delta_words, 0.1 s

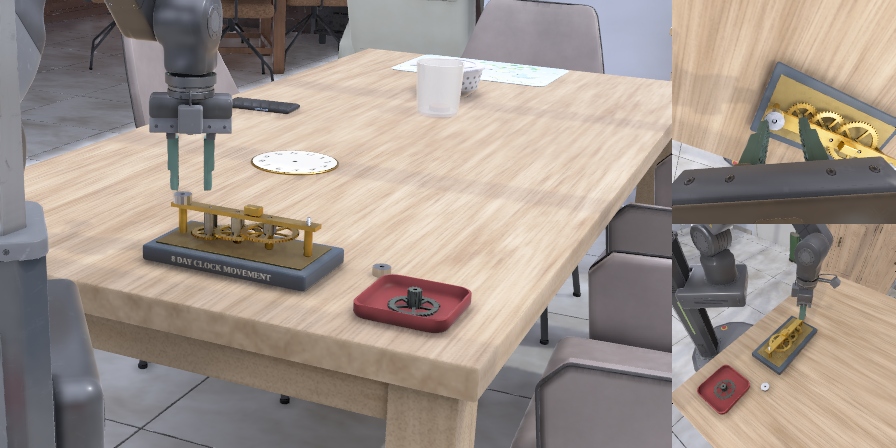R -186 435 1504, 0 100 0, 100 0 9, 34. Base. Camera 1301, 1 31 95, 100 -4 0

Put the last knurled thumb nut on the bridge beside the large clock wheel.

R right 44 up 16 near 11 ccw 23 B500500500
